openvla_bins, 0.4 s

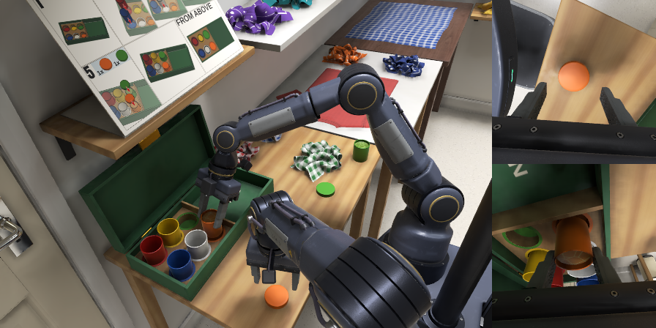R -94 140 957, -25 92 31, 75 38 -54, 49. L 67 260 826, 8 77 64, -97 -10 24, 75. Base. Camera 802, -8 -77 -64

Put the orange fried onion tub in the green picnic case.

128 135 133 128 128 128 107 128 128 128 128 128 128 173 128 128 128
